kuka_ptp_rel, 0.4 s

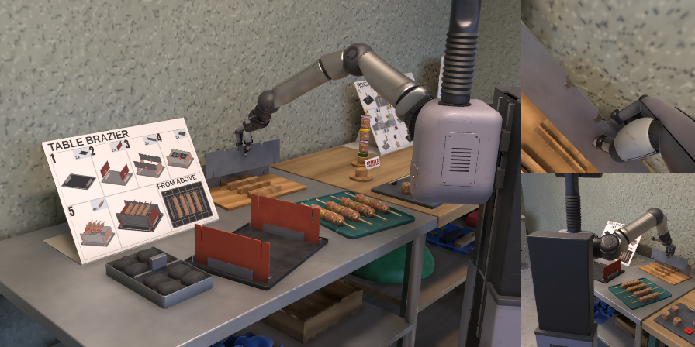R joints 134 44 0 73 -74 -29 60, 561 -492 119, 0 0 -100, 71 -70 0, 0, tips 12 33 104, 19 42 105, 5 42 105, -8 34 49. Torso joints 785. Base. Camera 375 1358 641, 7 -95 -30, -100 -8 2

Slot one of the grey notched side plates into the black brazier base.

PTP_REL {A1 0.62, A2 0.08, A3 -0.19, A4 0.33, A5 -0.08, A6 -0.22, A7 -0.08}
SET_ring({ring_x 0.0, ring_y 0.5, ring_z -1.4})
